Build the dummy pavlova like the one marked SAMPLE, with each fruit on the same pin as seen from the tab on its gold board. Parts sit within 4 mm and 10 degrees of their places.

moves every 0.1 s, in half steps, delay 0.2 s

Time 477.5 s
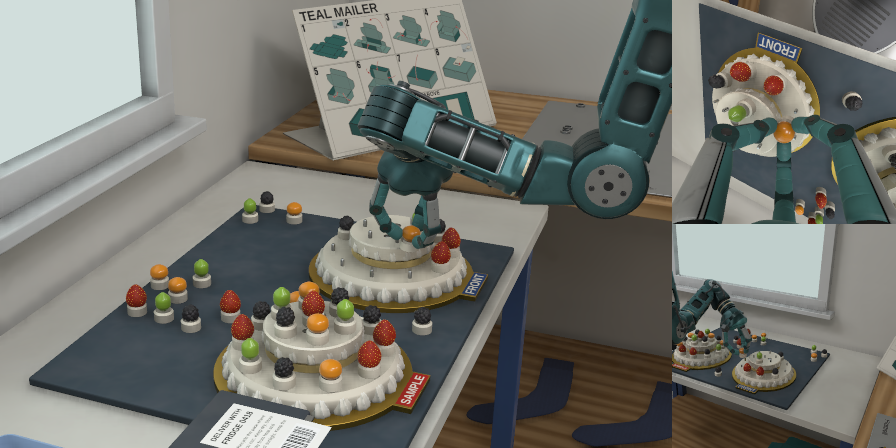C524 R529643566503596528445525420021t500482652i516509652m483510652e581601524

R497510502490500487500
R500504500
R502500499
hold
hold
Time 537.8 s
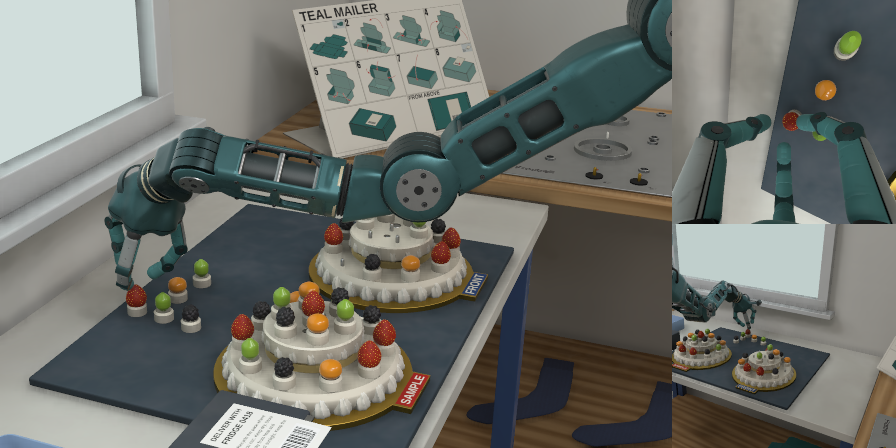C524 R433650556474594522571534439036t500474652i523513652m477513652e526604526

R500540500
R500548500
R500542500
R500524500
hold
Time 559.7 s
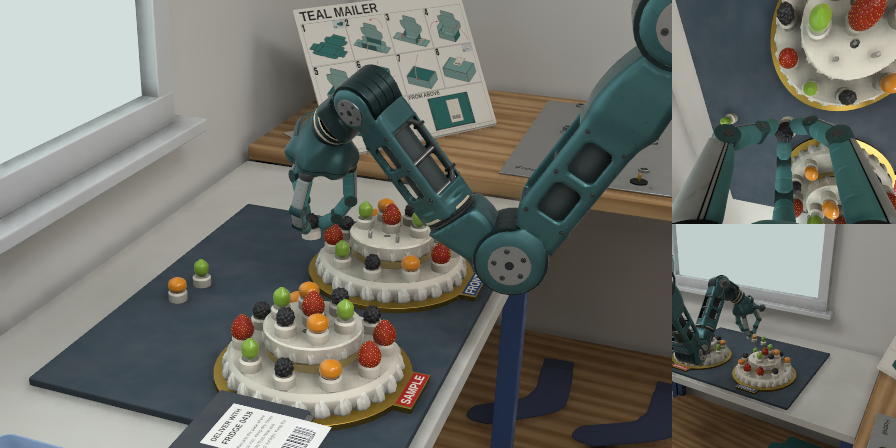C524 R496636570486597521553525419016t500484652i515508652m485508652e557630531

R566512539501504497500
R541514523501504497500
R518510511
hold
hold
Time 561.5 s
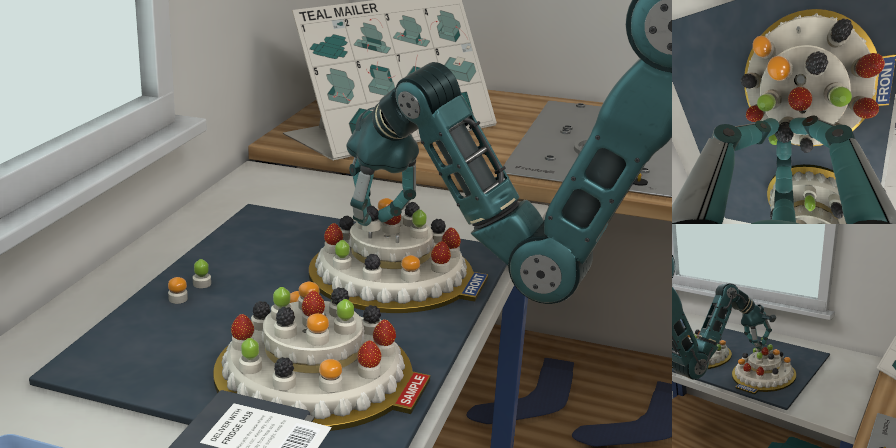C524 R515638581488597521550524417017t500484652i515508652m485508652e570635534

R500512500i490492495m510492495
R500512500i490492495m510492495
R500512500i490492494m510492495
R500512500i490492494m510492495
R500510500i490492494m510492494
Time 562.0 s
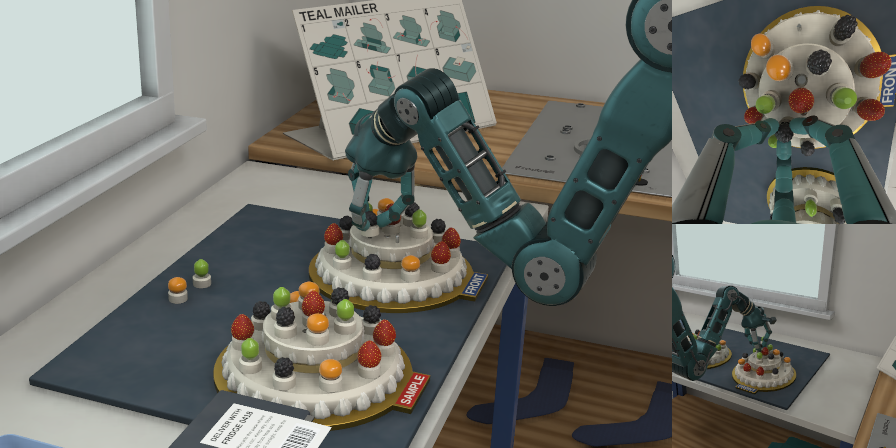C524 R514641582488597521550524417016t500484652i515508652m485508652e571636533

R500506500i490492494m510492494
Ri490492494m510492494
Ri490492494m509492494
Ri490492494m509492494
Rt500506497i493495496m506495496
Rt500501499i498499499m502499499
Rt500499500i501500500m500500501
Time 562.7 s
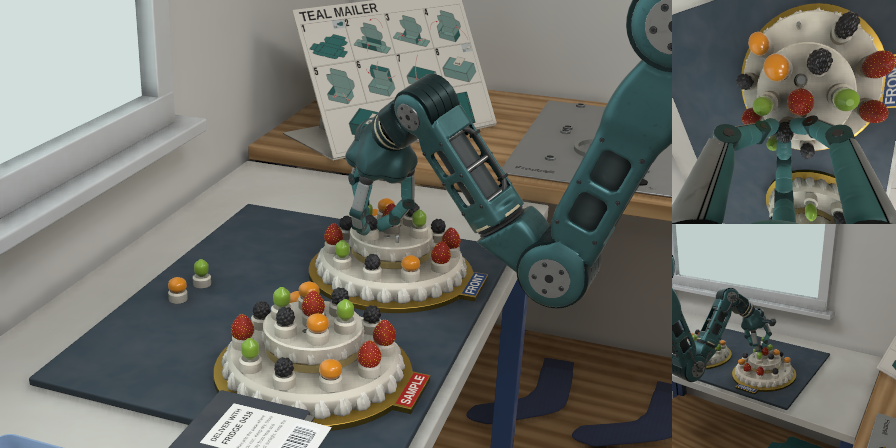C524 R514642582488597521550524417016t500484652i514508652m485508652e573636533

Rt500499500i501501500m499501500
Rt500498500i502501500m498501500
Rt500497500i502501500m498501500
Rt500497500i503501500m497502500
Rt500497500m498501500
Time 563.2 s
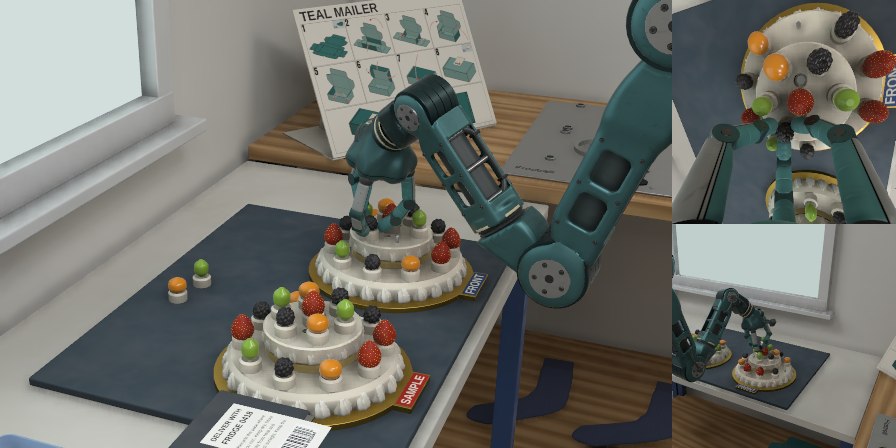C524 R514643581488597521550524417020t500482652i516509652m484509652e573636533

hold
hold
R500496500t500499500m499500500
R500488500
R499478498
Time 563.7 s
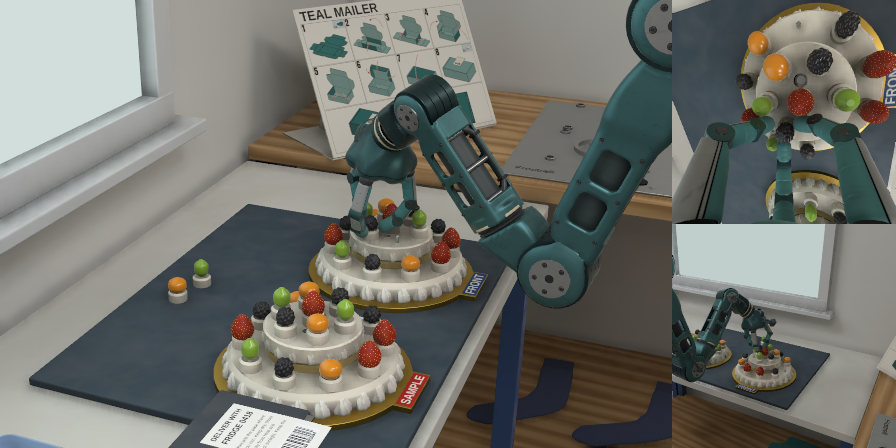C524 R514643581488597521550524417027t500478652i519511652m481511652e573636533

R495462498
R484454495501498502500
R457462490501496502500
R427478484503496501500
R392490476504494502500
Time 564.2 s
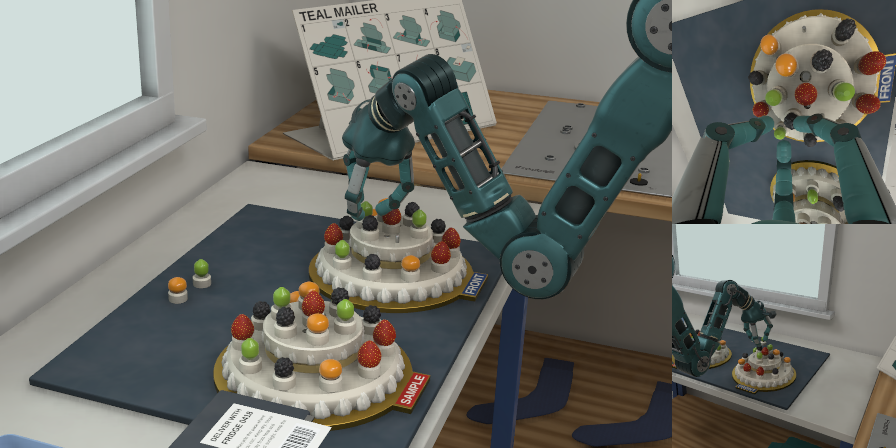C524 R510634580487597521550525417028t500478652i519511652m481511652e565633535

R369498468505494504500
R358508465505494504500
R354520466506498503500
R354538466506500506500
R358554465506500506500
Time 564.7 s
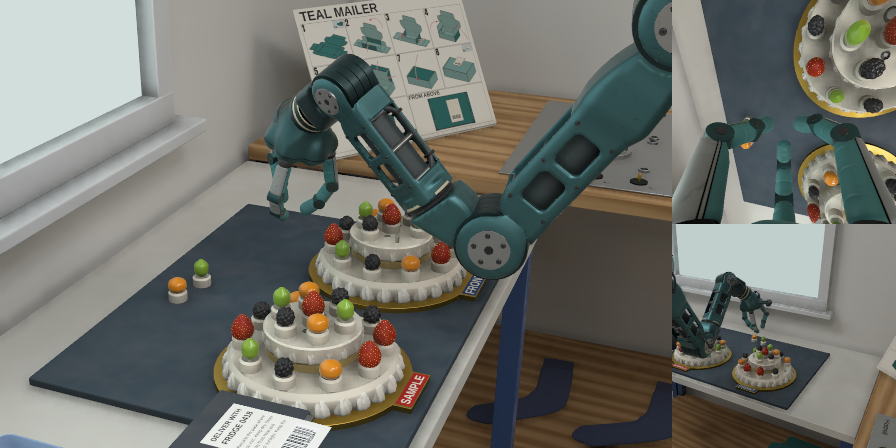C524 R482634574485596524553528420028t500478652i519511652m481511652e551627534

R370566470506500506500
R390564473505502504500
R423548482503502505500
R455528489
R480512497
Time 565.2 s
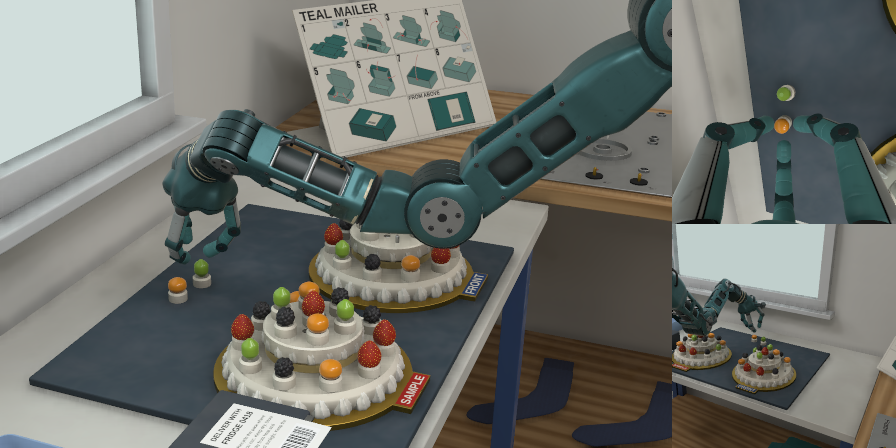C524 R450648566483594528552533421028t500478652i519511652m481511652e534614529

R495504498
hold
hold
Rt500496500i504502500m496502500
hold
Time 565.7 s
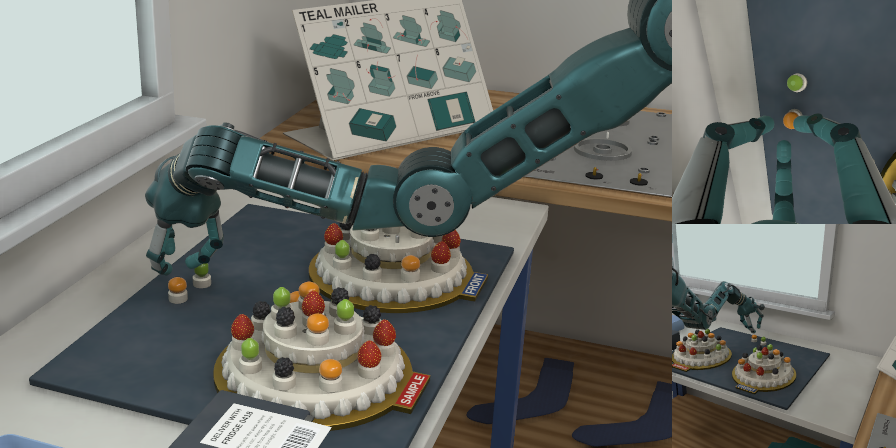C524 R446650565481594529551534421028t500478652i519511652m481511652e530609528

hold
hold
R501506502
R500524500
R500540500
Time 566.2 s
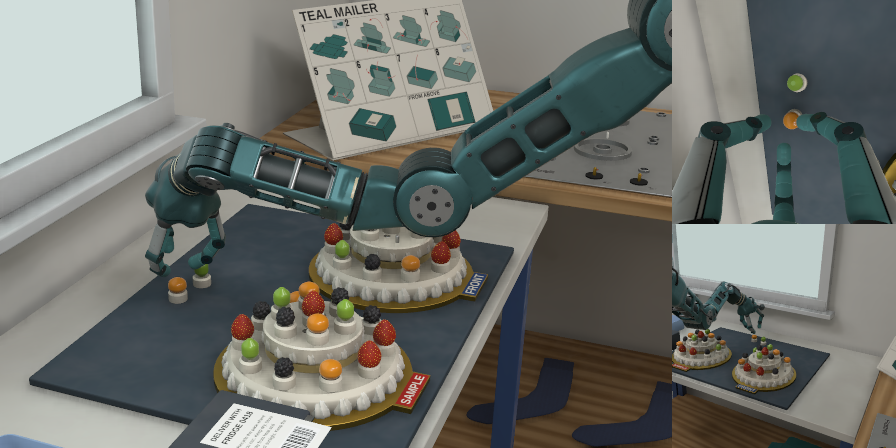C524 R446650565481594529551534421036t500474652i523513652m477513652e531610528

R500548500
R500542500
R500524500
hold
R500500500
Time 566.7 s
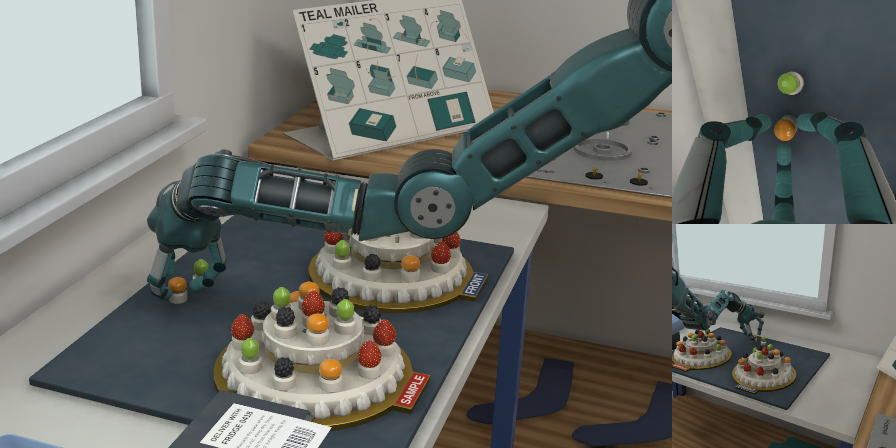C524 R446660565481594529551534421036t500474652i523513652m477513652e531610528

hold
Rt500503500i497498500m503498500
Rt500504500i496498500
Rm504498500
Rt500504500i496498500m504498500
Rt500504500i496498500m504498500
Rt500504500i496498500m504498500
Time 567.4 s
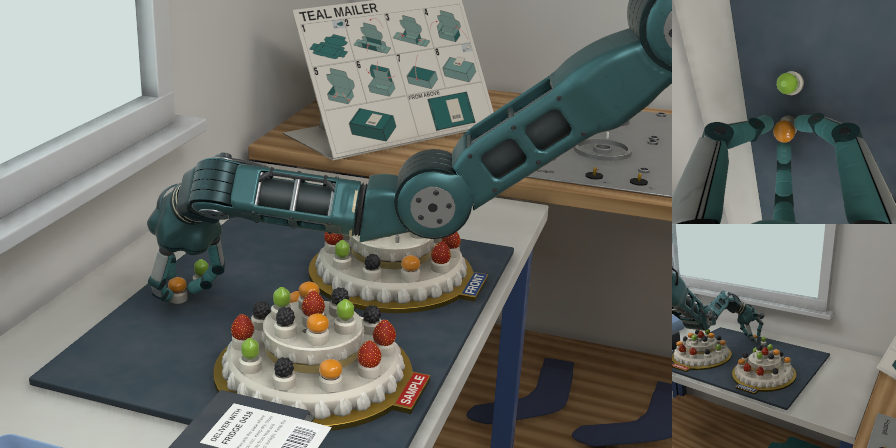C524 R445660565481594529551534421029t500477652i520511652m480512652e531610528

Rt500504500i496498500m504498500
Rt500502499i497498498m503498498
Rt500505497i492496496m507496496
Rt500509495i488493493m512493493
R503496501
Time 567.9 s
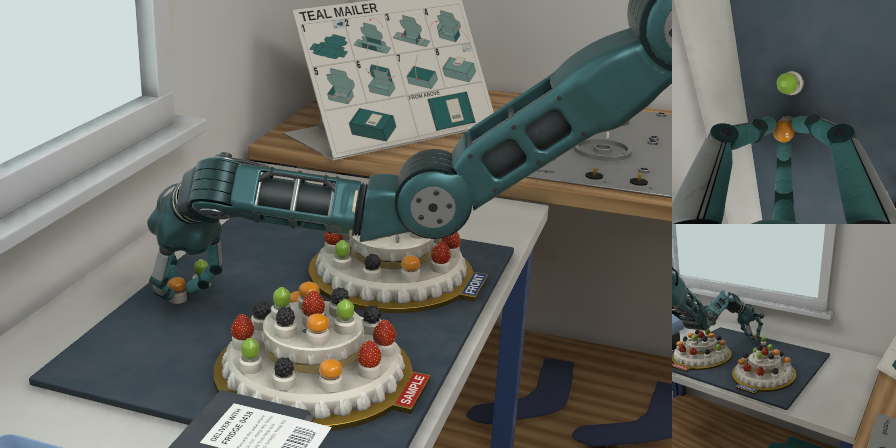C524 R446660565481594529551534421023t500480652i517510653m483510652e531610528

R515488503
R532476505500498500500t500508497m511494495
R559458510500494500500
R581440514500492500500
R601426516500492500500
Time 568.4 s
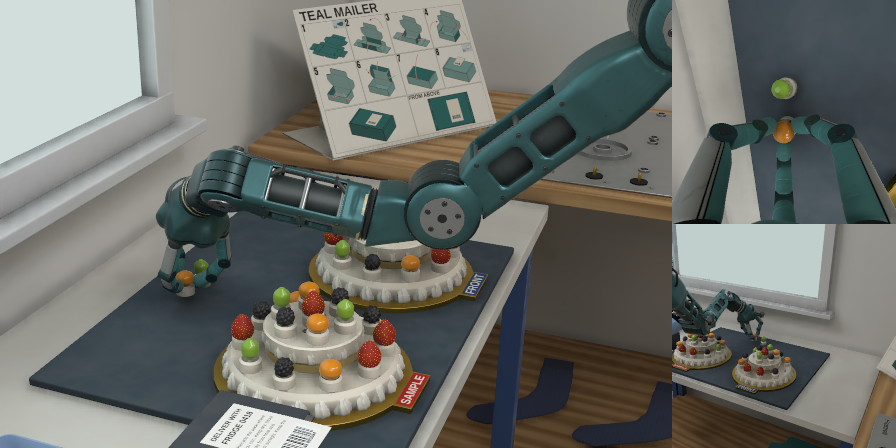C524 R452655566480594528552534422021t500481652i516509652m484509652e537616528

R613418516500492500500
R624416519501492497500
R628418519501494497500
R634432521501494497500
R636450521499496498500
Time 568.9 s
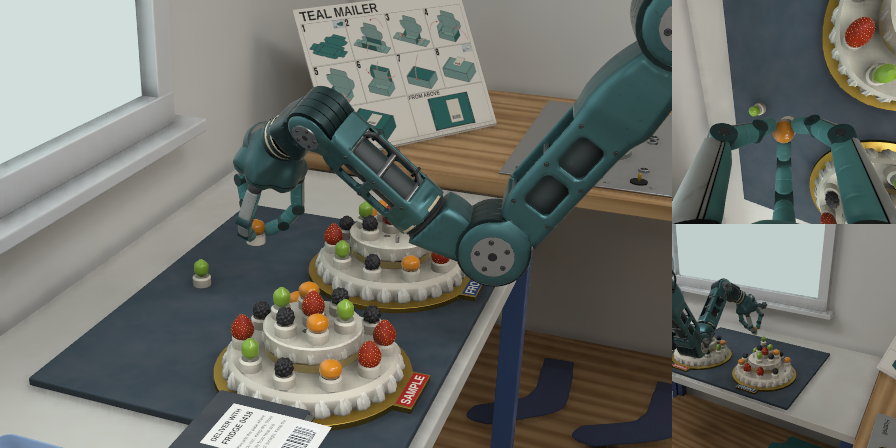C524 R477637570478594527557535426021t500481652i516509652m484509652e551627530

R636472521
R631490520
R618508518
R598522515501504497500
R570534511
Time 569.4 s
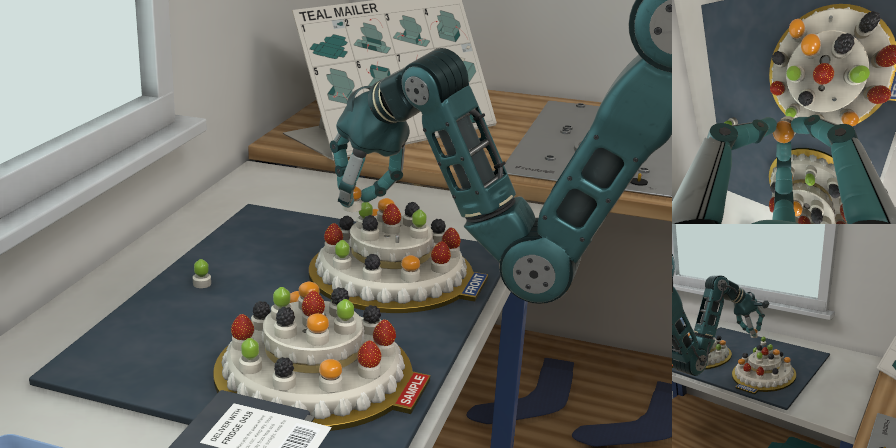C524 R511628575477594526559535427021t500481652i516509652m484509652e567634532

R542542506
R520540503
R505528502
R501514502
hold
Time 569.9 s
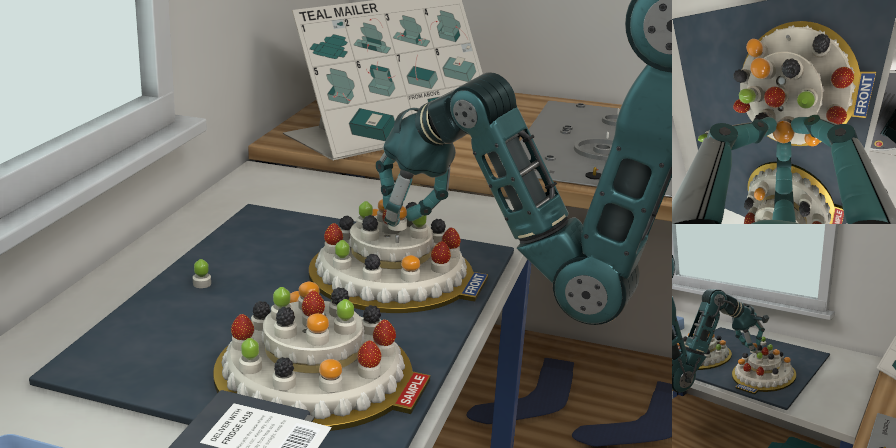C524 R525637577479594527558534426021t500481652i516509652m484509652e583639528

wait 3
R498502501
R498504501
R500508500
R502510499
R502512499
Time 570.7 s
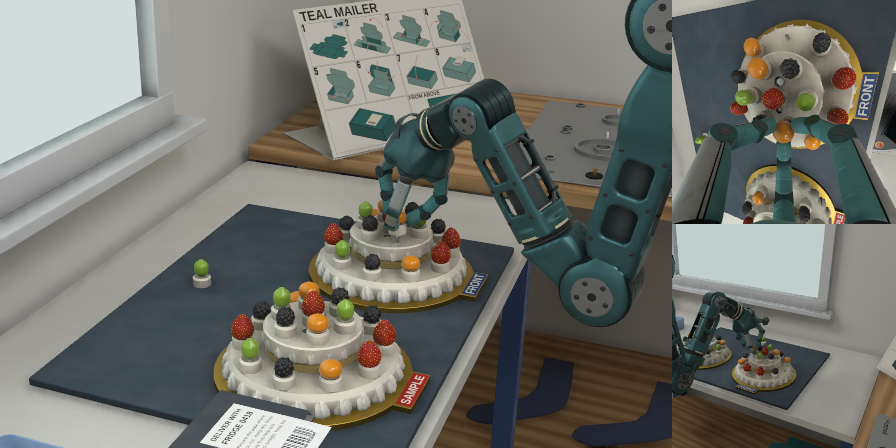C524 R524638577479594527558534426021t500481652i516509652m484509652e585639527

R500512500
R500512500
R500512500
R500508500
R500504500
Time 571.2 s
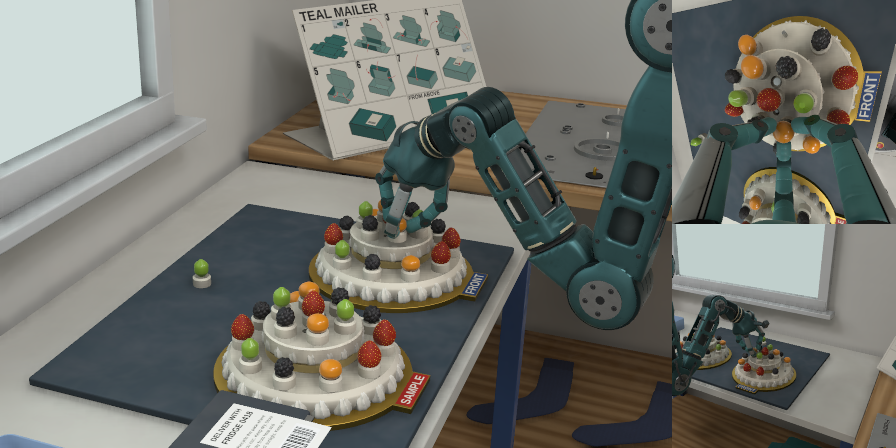C524 R525641577479594527558534426021t500481652i516509652m484509652e588640525

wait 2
Rt500506498i493495497m507496497
Rt500501499i498499499m502499499
Rt500499500i501500500m499500500
Rt500498500i501501500m499501500
Rt500498500i502501500m498501500
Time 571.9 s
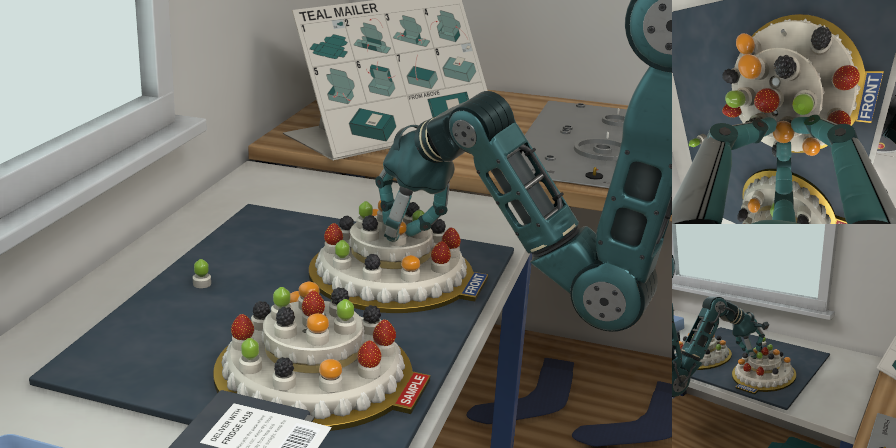C524 R525642577479594527558534426022t500481652i517510652m483510652e588640525

Rt500498500i502501500m498501500
Rt500498500
Rt500498500i502501500m498501500
R500498500i502501500
R500492500t500499500m498501500
R500480500t500499500
R498466501
R489458501497500499500
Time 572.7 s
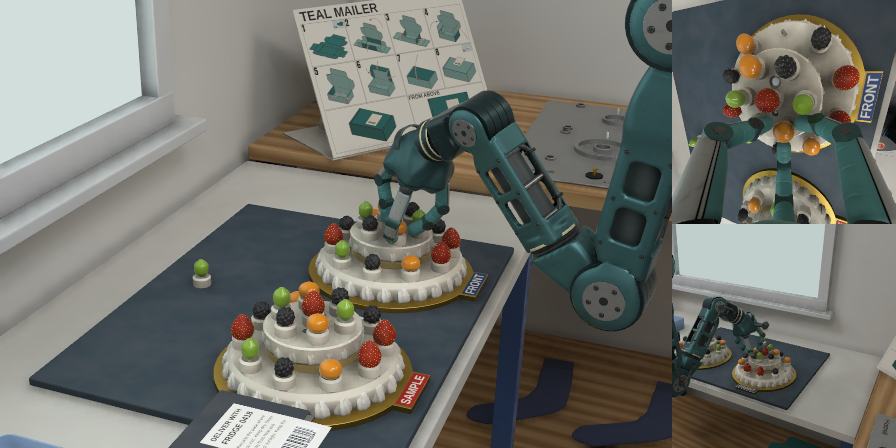C524 R525641577479594527558534426031t500476652i521512652m479512652e587640526

R470460501496500498500
R445470501495502496500
R416484502492502493500
R391494502488504491500
R375498502485506490500
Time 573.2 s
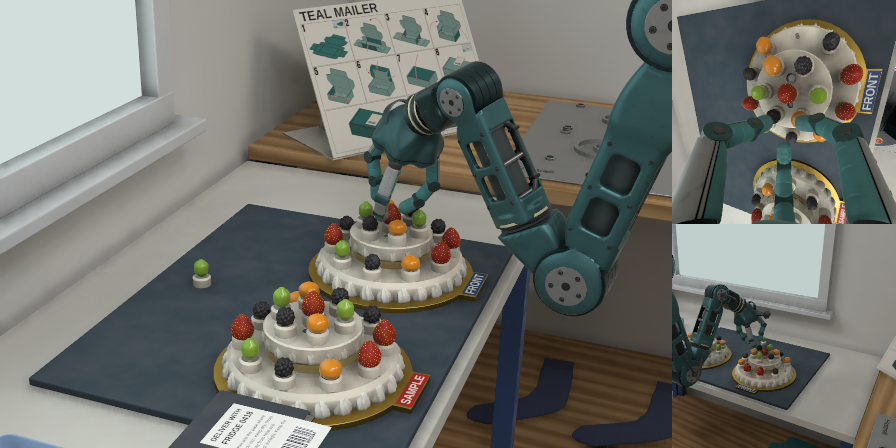C524 R517633577481595525558531425032t500476652i521512652m479512652e571635533

R366504503485508490500
R364514504485508490500
R366528503485510490500
R377540503486510492500
R387550504487510494500
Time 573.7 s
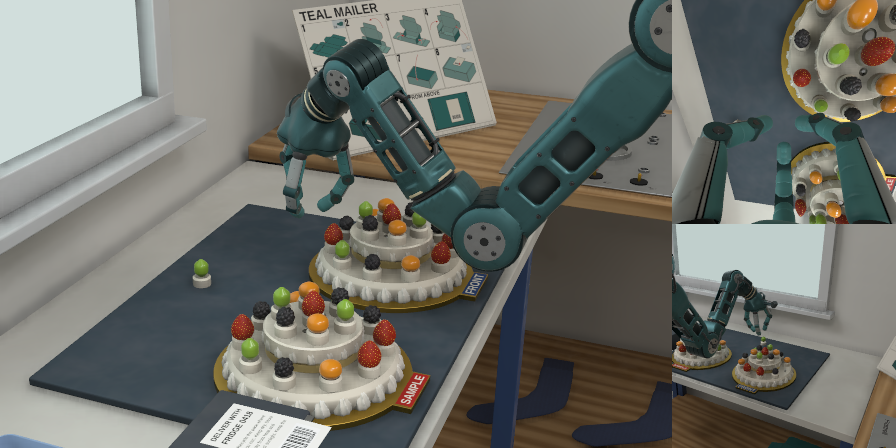C524 R488634578491599514556517419032t500476652i521512652m479512652e549624538

R401552503489510497500
R413548501490510499500
R428542502492508498500
R446532503495506498500
R464522502496504500500
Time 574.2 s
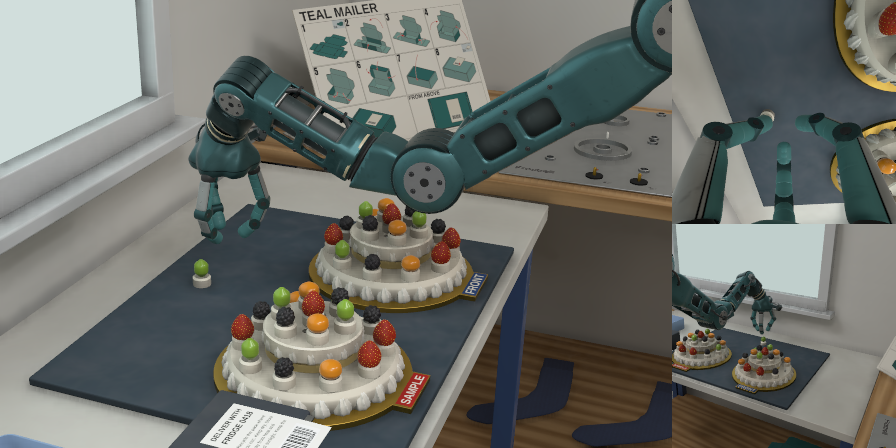C524 R459646578500600502549502413032t500476652i521512652m479512652e527601542

hold
R496504500
hold
hold
R501518502
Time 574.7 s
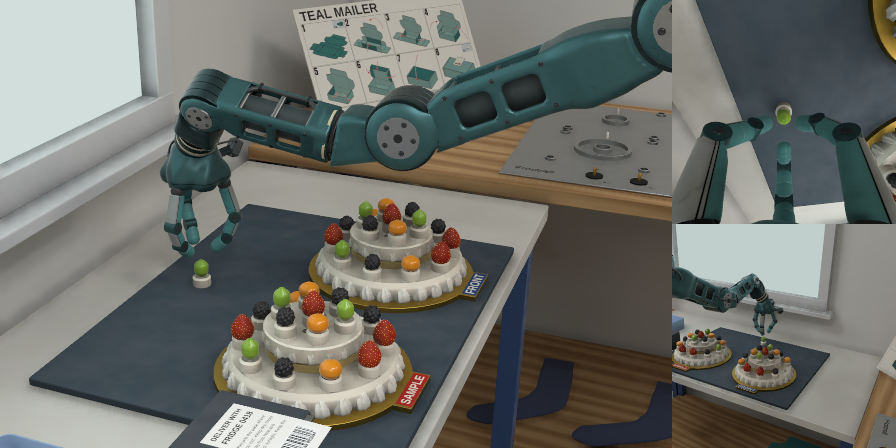C524 R452650578500600499547499412032t500476652i521512652m479512652e523594543

R501536502t500503499i495497498m504498498
R500548500t500501500i499500500m501499500
R500542500t500502499i497498499m503498499
R500526500t500505499i494496498m506496498
Rt500500501i499500500m500500501
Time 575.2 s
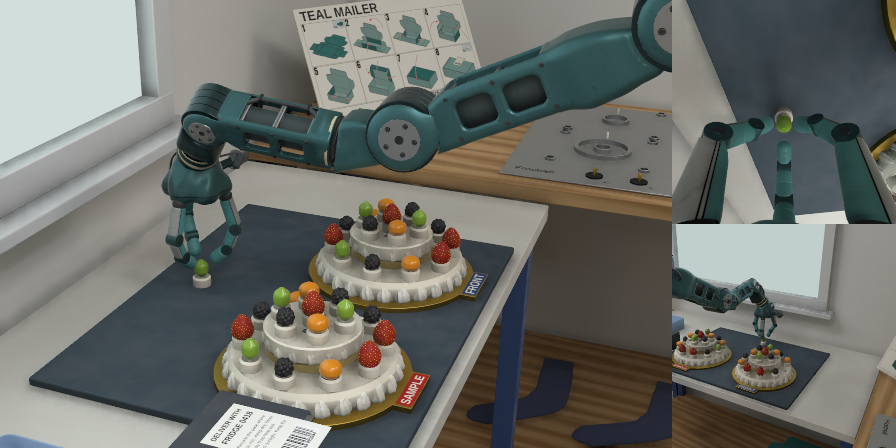C524 R452657578500600499547499412028t500477652i519511651m480511651e523594543

R500500500t500498501i503502501m497501501
Ri505503502m496502502
Rt500502500i500500501m501500501
Rt500504501i497498501m503498501
Rt500504500m504498500
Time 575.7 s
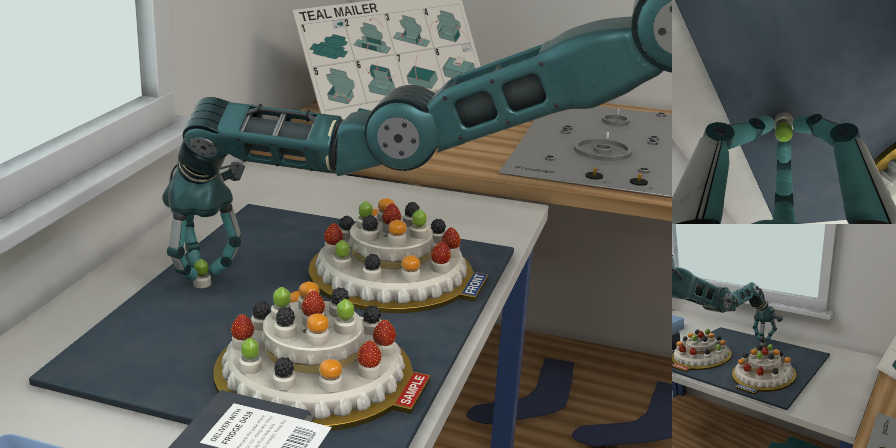C524 R452659578500600500547500412028t500477652i519511652m481511652e523594543

Rt500505500i496498500m505497500
Rt500505500i495497500m505497500
Rt500505500i495497500
Rt500501499i498499499m502499499
Rt500505497i493496496m507496496
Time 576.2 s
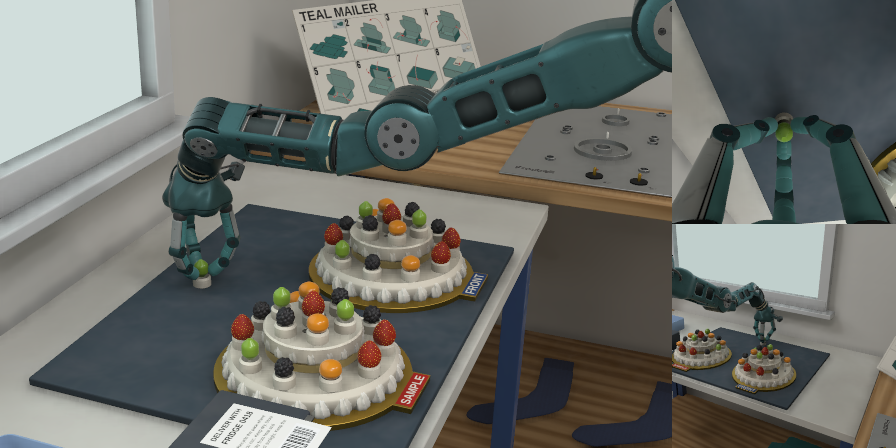C524 R452659578500600500547500412018t500483653i515509653m485509653e523594543

Rt500508495i489493493m512493493
Rt500510495i487493492m513493492
R503498501i488493493m512493493
R513488506500504500500
R530476513500508500500
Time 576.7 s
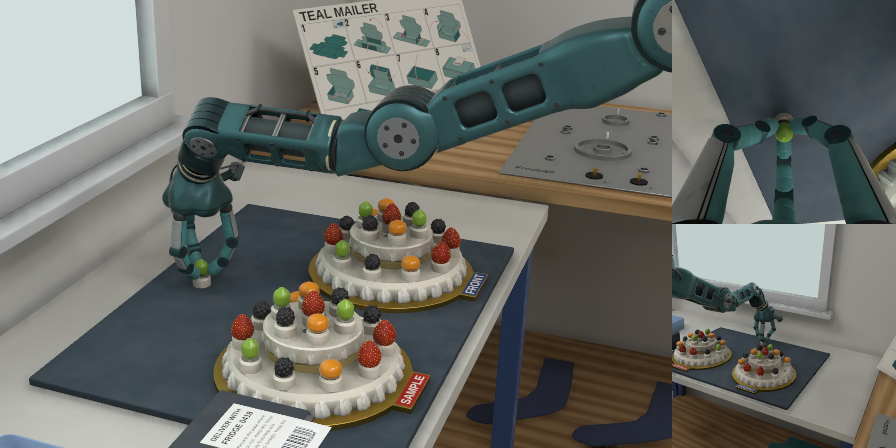C524 R452659578500600500547500412016t500484652i514508652m486508652e523594543

R554458522500514500500
R574444529500520500500
R596426535500526500500
R618408546500532500500
R635404552499538498500
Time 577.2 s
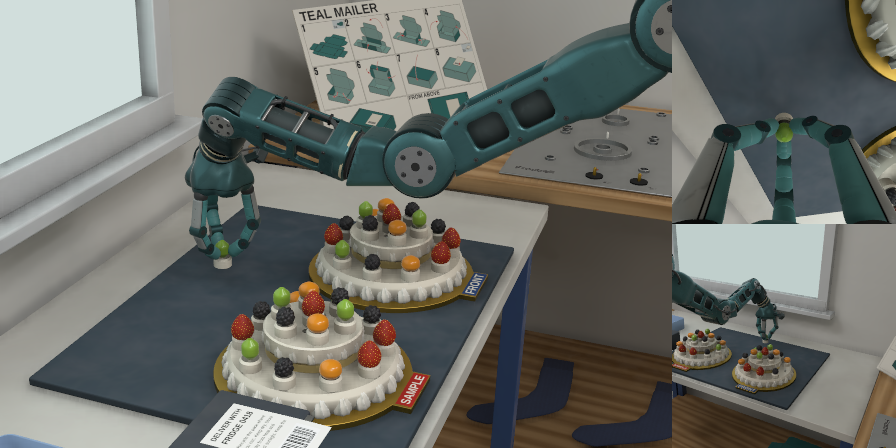C524 R462651582499600500538500408015t500484652i514508652m487508652e531605544

R642412555499542498500
R641436553503544501500
R643460552509546511500
R642486551512548514500
R639504550511548512500
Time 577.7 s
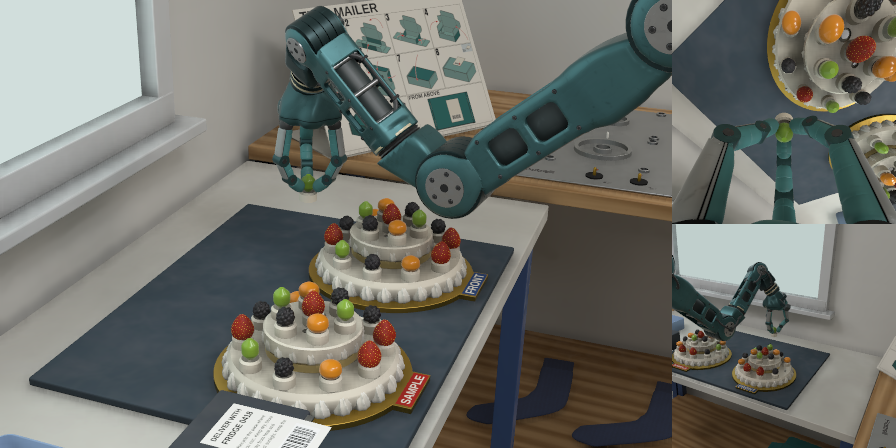C524 R495630595497600501506501400015t500484652i514508652m487508652e542614551

R621526546506544506500
R595550538500536500500
R562566529492526493500
R533570518485514486500
R512560509485506486500
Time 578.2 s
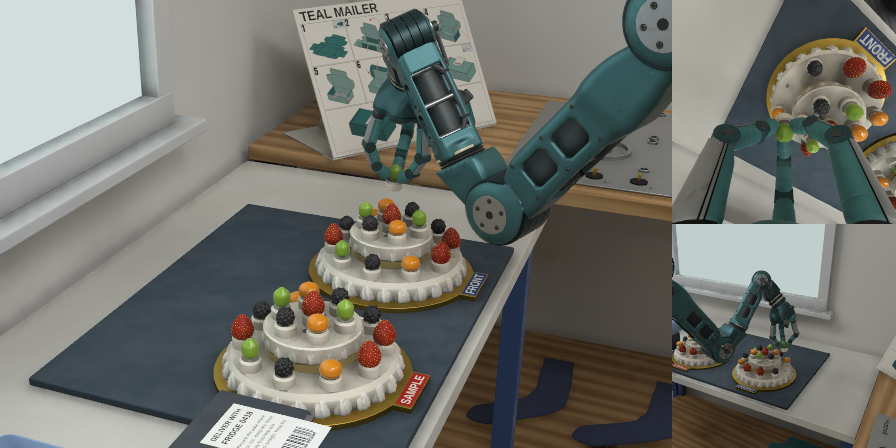C524 R528635607491599510466506406015t500484652i514508652m487508652e562626553

R502542503490502490500
R498522501494500494500
hold
hold
R500500500
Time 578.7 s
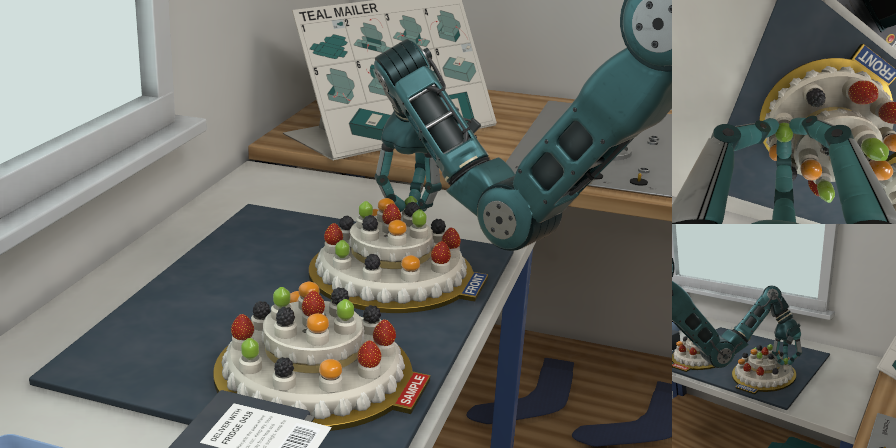C524 R531646609500600500462500408015t500484652i514508652m487508652e563626554

hold
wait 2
R500504500
R499508498
R499512498
R500512500
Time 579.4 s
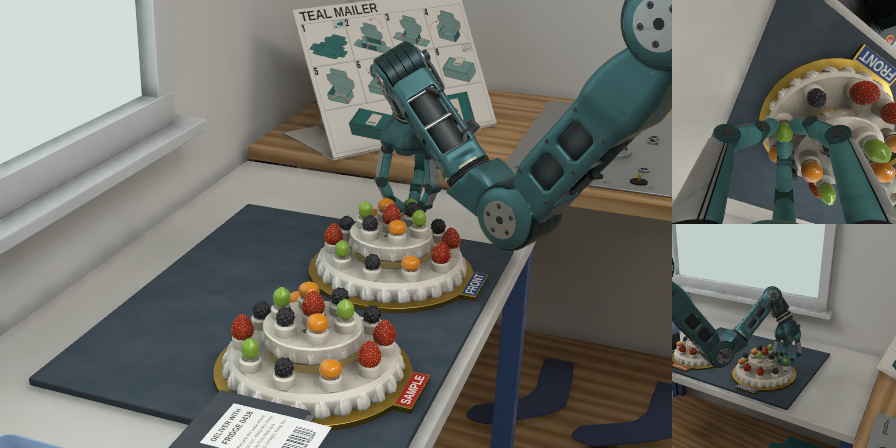C524 R531647608500600500462500407015t500484652i514508652m487508652e563626554

R500512500
R500512500
R500512500
hold
hold
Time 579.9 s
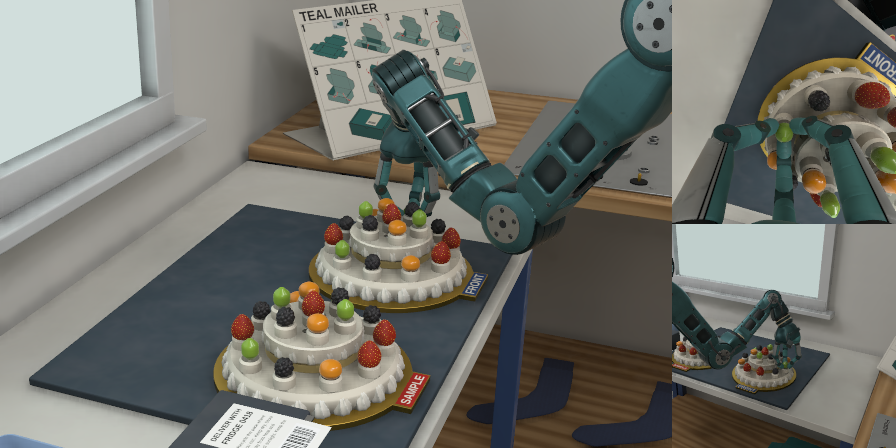C524 R531650608500600500462500407015t500484652i514508652m487508652e564627553

hold
Rt500504498i494496497m506497497
Rt500499500i499500500m501500500
Ri501500500m499500500
Rt500499500i501501500m499501500
Rt500498500i502501500m498501500
Rt500497500i502501500m498501500
Rt500497500i503502500m497502500
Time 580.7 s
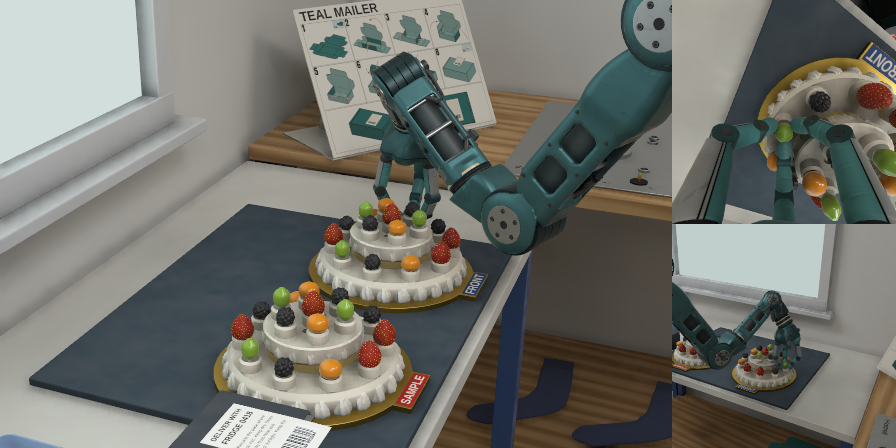C524 R531650608500600500462500407019t500482652i516509652m485509652e564627552

hold
hold
Rt500499500
R500496500
R500488500
R500472500m499500500
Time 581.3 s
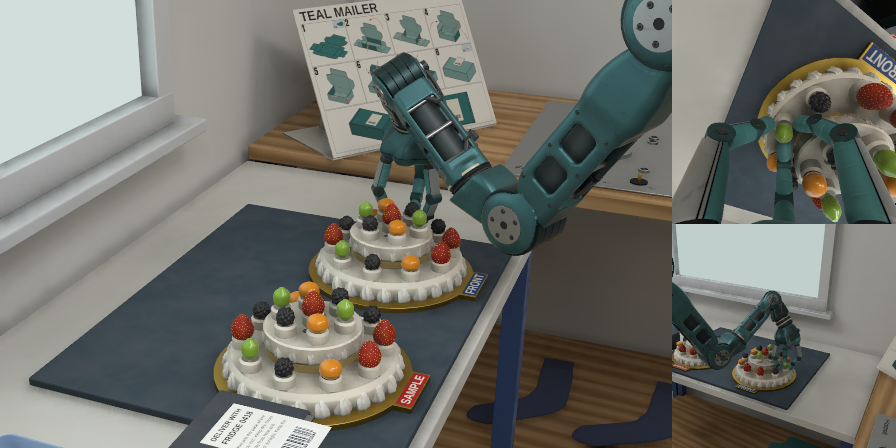C524 R531651608500600500462500407026t500478652i519511652m482511652e564628552

R498454501
R488438507502498503500
R470424517507496508500
R448416530507494505500
R422412544503492501500
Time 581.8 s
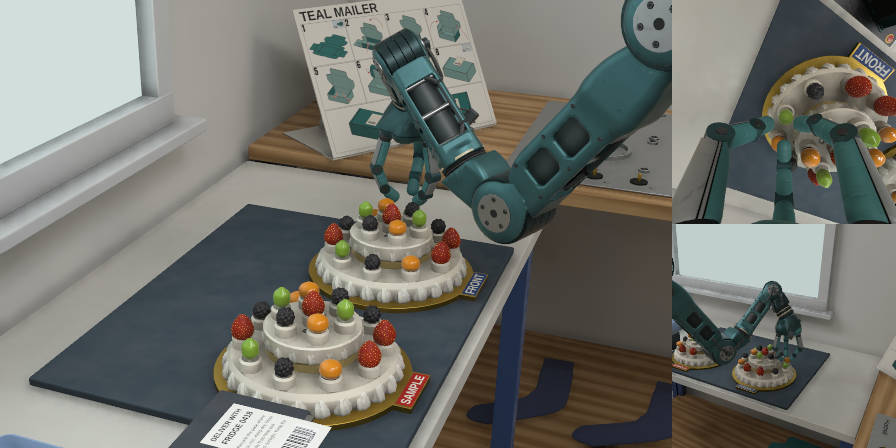C524 R530640609499600501463501407027t500478652i519511652m481511652e561625555

R410418551496490498500
R411428550493492495500
R430446542495494496500
R451462528499496498500
R474480515
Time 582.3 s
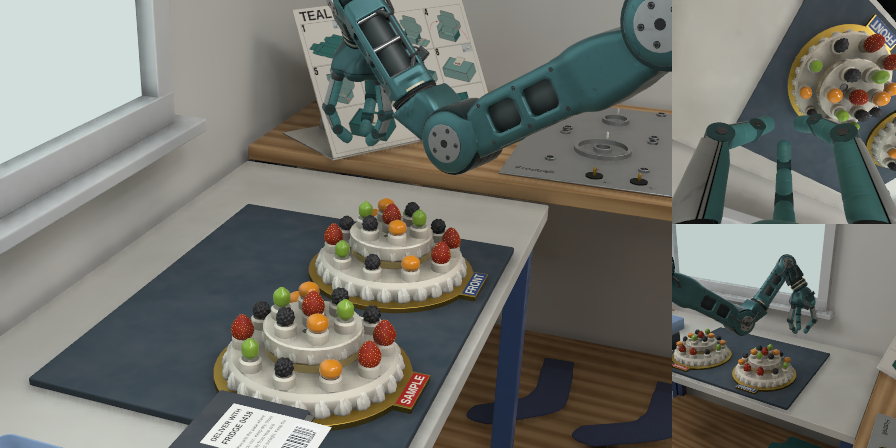C524 R510620621500600500469500405027t500478652i519511652m481511652e545605567

hold
hold
hold
hold
R500500500
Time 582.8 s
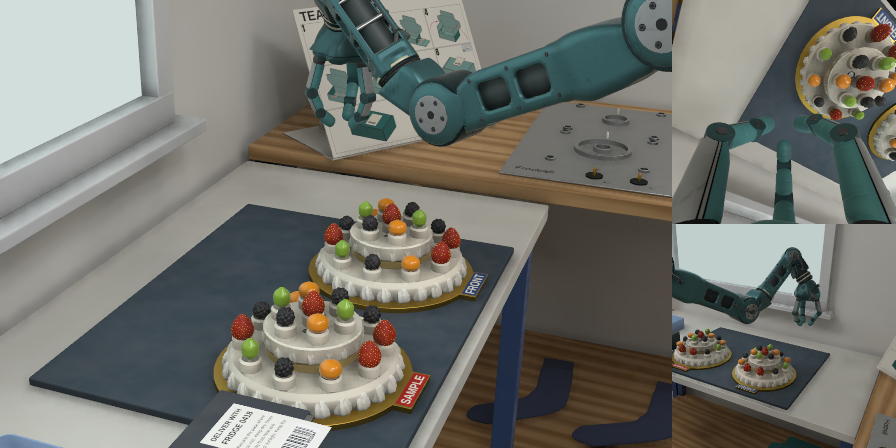C524 R505616623500600500470500404027t500478652i519511652m481511652e540596570

hold
hold
hold
hold
hold
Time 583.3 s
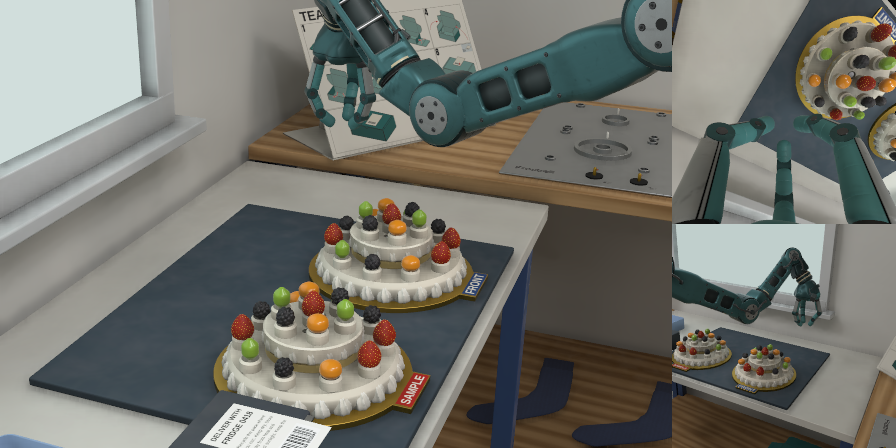C524 R505616623500600500470500404027t500478652i519511652m481511652e540596570

hold
hold
hold
hold
hold
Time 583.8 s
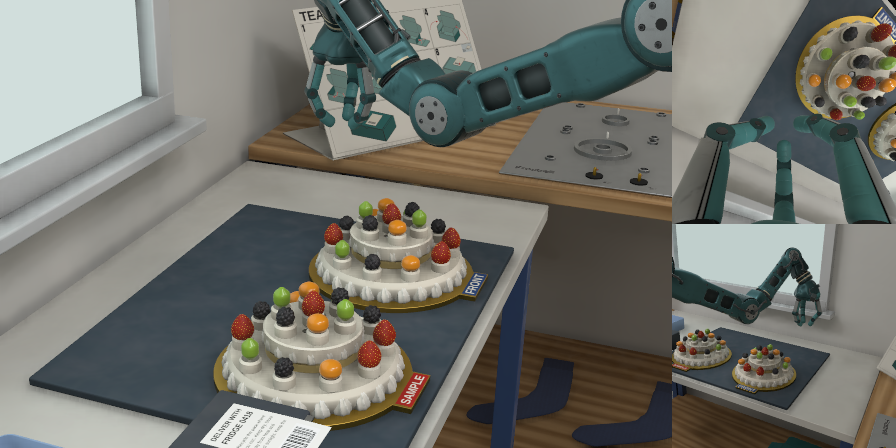C524 R505616623500600500470500404027t500478652i519511652m481511652e540596570

done
